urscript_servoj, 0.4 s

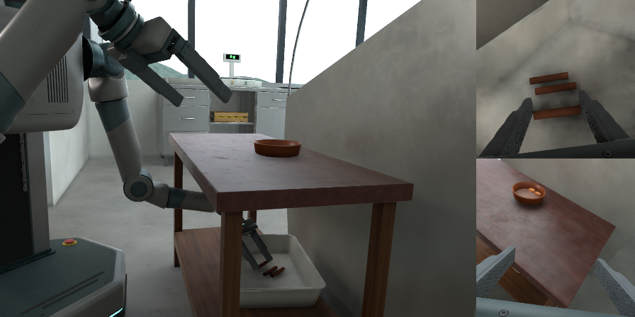R joints 55 20 -27 113 -105 89 -13, 615 0 622, 25 78 -57, 97 -24 9, 128. L joints 3 10 46 69 -129 59 -76, 521 546 30, 72 -14 -68, -19 -98 -1, 73. Torso joints 380. Camera 1010 -559 625, -47 86 -17, 87 48 3
servoj([0.9576, 0.3490, -0.4632, 1.9745, -1.8364, 1.5517, -0.2292]) # right
rq_move(0) # right
servoj([0.0580, 0.1814, 0.8002, 1.2067, -2.2446, 1.0366, -1.3338]) # left
rq_move(109) # left
set_torso([0.380])

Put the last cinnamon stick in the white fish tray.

servoj([0.0589, 0.1824, 0.7997, 1.2047, -2.2450, 1.0366, -1.3332]) # left
rq_move(87) # left
